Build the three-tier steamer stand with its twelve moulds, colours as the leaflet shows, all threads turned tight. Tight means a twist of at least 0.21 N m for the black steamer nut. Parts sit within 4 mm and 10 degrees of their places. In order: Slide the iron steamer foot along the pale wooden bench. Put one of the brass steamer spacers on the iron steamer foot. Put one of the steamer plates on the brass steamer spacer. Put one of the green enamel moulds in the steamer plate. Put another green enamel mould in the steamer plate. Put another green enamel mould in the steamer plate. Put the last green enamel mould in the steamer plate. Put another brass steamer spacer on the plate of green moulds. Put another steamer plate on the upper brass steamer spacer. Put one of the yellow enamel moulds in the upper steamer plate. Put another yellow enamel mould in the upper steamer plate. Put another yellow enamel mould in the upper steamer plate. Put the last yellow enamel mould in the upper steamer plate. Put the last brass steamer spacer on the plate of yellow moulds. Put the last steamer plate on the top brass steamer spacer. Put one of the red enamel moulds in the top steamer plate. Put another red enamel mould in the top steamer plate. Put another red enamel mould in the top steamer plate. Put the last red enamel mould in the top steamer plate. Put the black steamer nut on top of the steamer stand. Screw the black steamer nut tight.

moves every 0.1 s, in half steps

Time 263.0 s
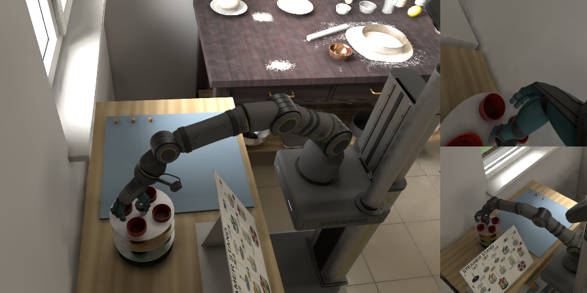C546 R463724398501600501415501448050t518505605i518567605m503567605e556671443

R468500516t498512500
R472500530
R478500538t495507500
R488500544t493502500
R502502542t490496500
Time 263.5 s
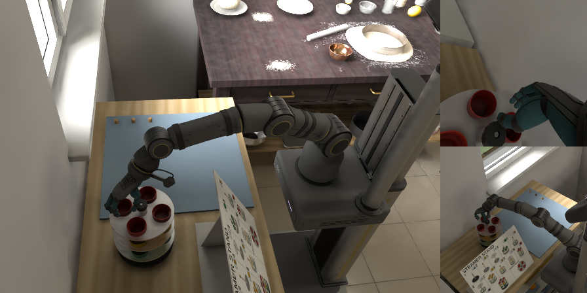C546 R458724401500600500414500448028t522526603i518567605m503567605e553674444

R514502534t488490501
R526504520t487485501
R534504502t490481502
R536504490t496481501
R540500494t501484501
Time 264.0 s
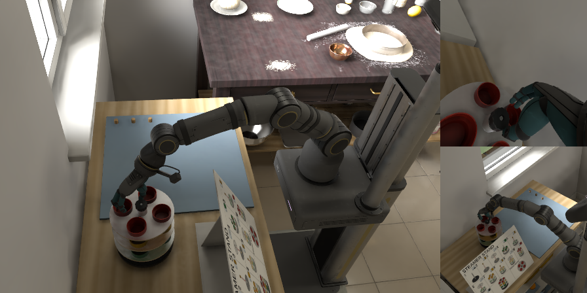C546 R463724404500600501415501448044t503510603i518567605m503567605e556668446

R538500504t505490500
R530500510t507495501
Rt506504501
Rt504507501
Rt503508500
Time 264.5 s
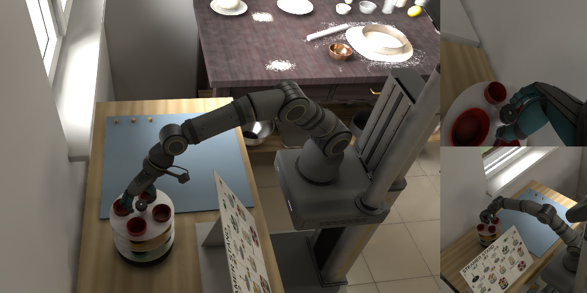C546 R467725405500600500415500448047t511507605i518567605m503567605e560664447

Rt501505500
hold
R500498502500494500500
R498498502500460500500
R498498502500420500500
R496498502498396500500
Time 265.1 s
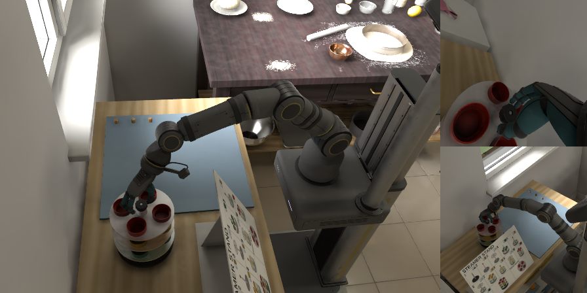C546 R467725405501600502428502431042t513512605i518567605m503567605e558665449

R494496502498388498500
R494496504496402500500
R496498506498432500500
hold
hold
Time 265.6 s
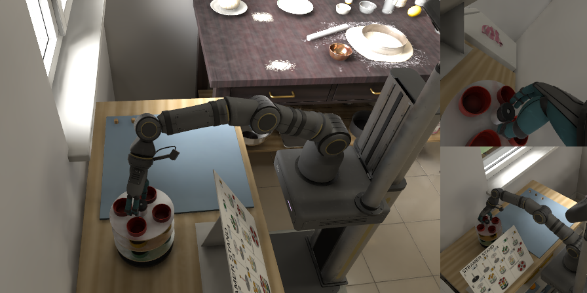C546 R466724405500600501471501404042t513512605i518567605m503567605e546681453

R502498502
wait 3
Rt500501500i500498500m500499501
R500498500t500507500i500493500m500493501
Rt500512500i500488500m500488500
R502500500t500511500i500488500m500488500
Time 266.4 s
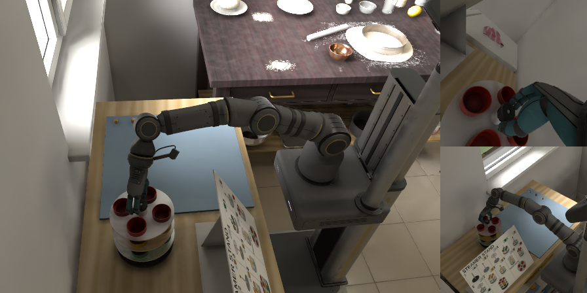C546 R466724405500600501472501404035t513515605i518563606m503563606e546682453

Rt500504500i500494500m500494500
Rt501505498i500495498m500499499
R500500502t502516496i500489497m500497498
R500500502500504500500t503526491i499483494m500494497
R500500500500530500500t503528490i499481493m501493497
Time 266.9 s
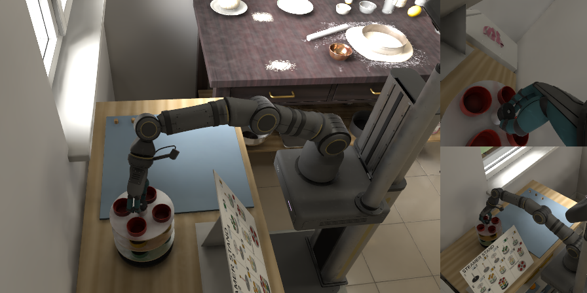C546 R466724405500600501471501404025t513519604i518558606m503555605e546682453

R500498500500562500500t503528490i499480493m501493497
R502498500500592500500
R502500502500614500500
R502500502500626502500t506528490i499482494
R502500502500632502500e577452413
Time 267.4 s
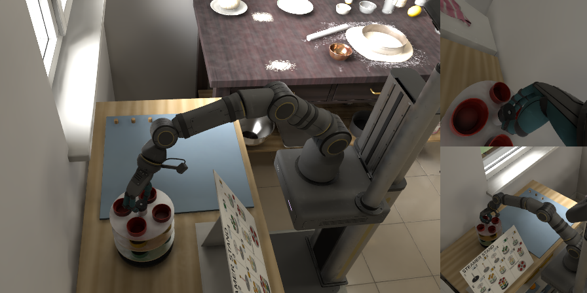C546 R467725405502600501432502427024t509520604i518557605m504555604e556666450

R502500502500634502500
R500498500500634504500
R500498500500636504500t509527490m500492497
R500498500502636504500
R500498498502616504500
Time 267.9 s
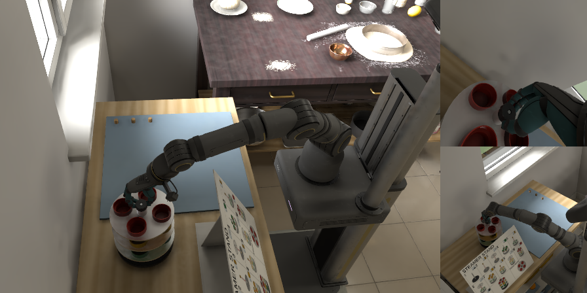C546 R467725406502600500400502505023t510520604i519557605m504555604e565668432

R500498496504578504500
Rt509528490m500493498
hold
R498498498500506502500
hold
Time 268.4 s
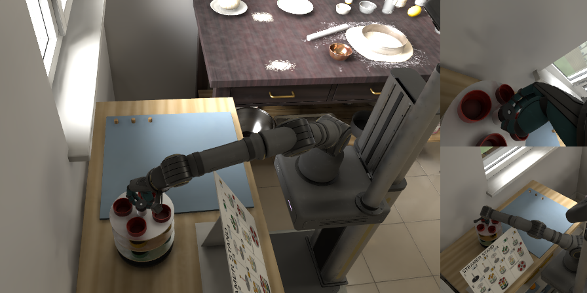C546 R467724406501600501411500546023t510520604i519557605m503554605e564675426

hold
Rt510529490i497481494
Rt506515497i498490498m500497499
Rt499500500i501500500m500499500
Rt499499500i501501500m500501500
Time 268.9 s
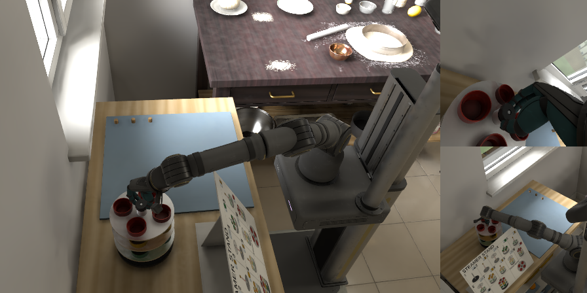C546 R467724405500600500411500546025t511518605i518558606m503555605e564675426

Rt499499500i501501500m500502500
Rt500499500i501502500m500503500
Rt501498500i501502500m500503500
Rt502493500i500508500m500509500
Rt502494500m500509500
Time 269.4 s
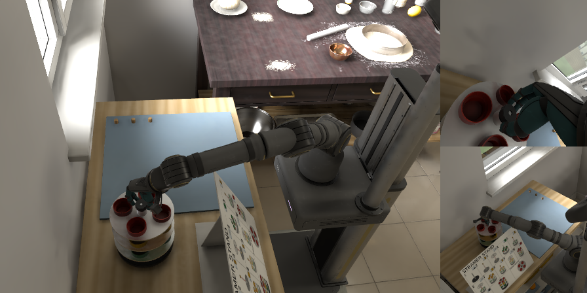C546 R467724405500600500411500546031t510516605i520560606m503558605e564675426

Rt502496500i499505500
Rt501500500
Rt501501500
Ri499500500
R498500502500480500500
R498500502500442500500
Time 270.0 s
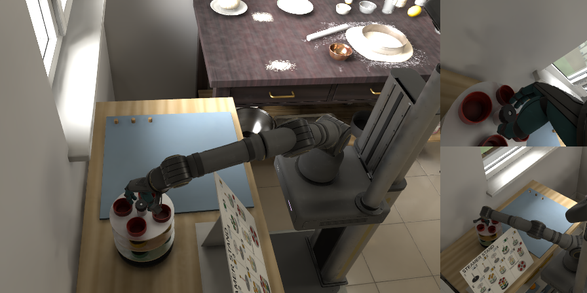C546 R467724405500600500411500545042t512512605i518566606m503567605e564675426

R498500502500406498500
R500500502498382498500
R500498502498374500500
R500496502498370502500
R498494500498370502500
